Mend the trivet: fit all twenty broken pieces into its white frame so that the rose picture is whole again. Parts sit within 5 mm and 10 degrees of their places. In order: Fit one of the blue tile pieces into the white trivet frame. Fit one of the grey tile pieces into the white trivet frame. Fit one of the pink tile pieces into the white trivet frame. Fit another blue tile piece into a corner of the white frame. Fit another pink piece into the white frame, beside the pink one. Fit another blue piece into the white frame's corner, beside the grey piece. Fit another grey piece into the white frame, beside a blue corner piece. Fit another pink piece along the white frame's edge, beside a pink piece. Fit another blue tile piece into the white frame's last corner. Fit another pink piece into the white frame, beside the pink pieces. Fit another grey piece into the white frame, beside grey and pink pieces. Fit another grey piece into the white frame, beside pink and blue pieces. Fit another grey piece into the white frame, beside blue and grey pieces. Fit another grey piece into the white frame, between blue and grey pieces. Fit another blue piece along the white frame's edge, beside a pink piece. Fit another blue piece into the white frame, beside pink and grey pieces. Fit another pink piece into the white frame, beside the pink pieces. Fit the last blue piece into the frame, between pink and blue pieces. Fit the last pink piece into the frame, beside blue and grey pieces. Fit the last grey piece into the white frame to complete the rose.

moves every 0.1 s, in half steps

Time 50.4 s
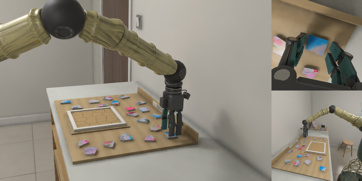C517 R538629527499600499532499405056e452517462

R499522502
R499514502
R500506500
hold
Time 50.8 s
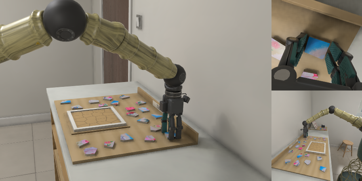C517 R538632527499600499532499405056e453519462

hold
R499498502500500500489
hold
hold
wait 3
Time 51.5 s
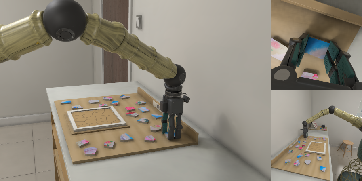C517 R538632527499600499532499405048e453519462

R500488500
R497476500
R492462504500498500500
R480456511500492500500e486476488
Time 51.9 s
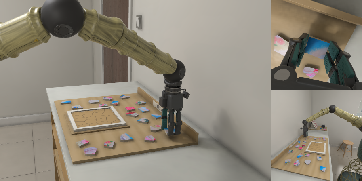C517 R537626527499600499533499406048e452516462

R454460524500478500500e481470482
R424470539500466500500e477462481
R399482554500454500500e477462484
R383492562499448502500e479466488
